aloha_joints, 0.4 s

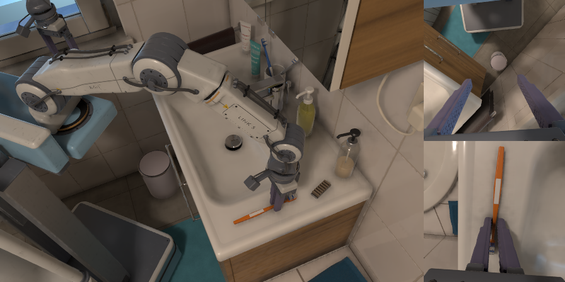R joints 82 66 67 -4 51 -35, 338 -717 14, -6 6 -100, 70 71 0, 11. L joints -43 6 134 0 40 43, 488 -8 212, 0 0 -100, 0 100 0, 80. Torso joints 753. Camera -80 -827 814, 54 34 -77, 41 -91 -12
[-0.746, 0.102, 2.341, 0.001, 0.699, 0.745, 1.00, 1.440, 1.159, 1.169, -0.067, 0.882, -0.615, 0.13, 0.753]

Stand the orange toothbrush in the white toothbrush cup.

[-0.746, 0.102, 2.341, 0.001, 0.699, 0.745, 1.00, 1.436, 1.143, 1.190, -0.067, 0.877, -0.612, 0.00, 0.753]
